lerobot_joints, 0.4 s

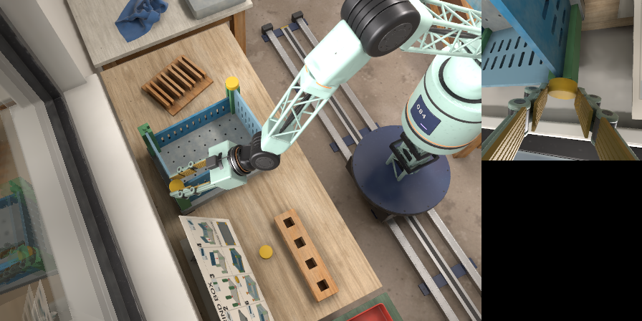R joints 0 50 104 33 -31 -17, 1059 -97 249, 76 -28 -58, 35 94 0, 47. Torso joints 220. Camera 1060 443 1545, -15 -37 -92, -90 43 -3
{"j1.pos": 0.0, "j2.pos": 50.1, "j3.pos": 104.2, "j4.pos": 33.3, "j5.pos": -31.1, "j6.pos": -17.1, "grip.pos": 26, "t1.pos": 220.3}

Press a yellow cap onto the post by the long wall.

{"j1.pos": 0.1, "j2.pos": 49.9, "j3.pos": 104.0, "j4.pos": 33.9, "j5.pos": -30.4, "j6.pos": -17.7, "grip.pos": 40, "t1.pos": 220.5}
